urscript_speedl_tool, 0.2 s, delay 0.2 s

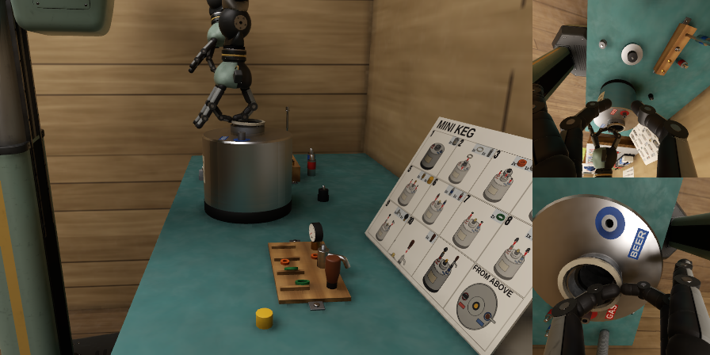R -86 158 1049, -5 100 -1, -96 -5 -28, 0, tips 0 -11 129, 23 84 143, 0 6 130, -23 84 143. L -129 43 1362, 10 95 -30, 96 -1 27, 27, tips 0 24 145, 23 -102 129, 0 -22 147, -23 -102 129. Base. Camera 388, 0 28 96, 100 0 0

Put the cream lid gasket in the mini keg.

speedl(in_tool([0.003, 0.006, 0.003, 0.00, 0.00, 0.00]), a=5) # right
rq_move(255) # right
set_thumb([0.000, 0.000, 0.000]) # right
set_index([0.000, 0.000, 0.000]) # right
set_middle([0.000, 0.000, 0.000]) # right
set_ring([0.000, 0.000, 0.000]) # right
speedl(in_tool([0.000, 0.000, 0.000, 0.00, 0.00, 0.00]), a=5) # left
rq_move(200) # left
set_thumb([0.000, 0.000, 0.000]) # left
set_index([0.000, 0.000, 0.000]) # left
set_middle([0.000, 0.000, 0.000]) # left
set_ring([0.000, 0.000, 0.000]) # left
set_base([0.000, 0.000, 0.00])
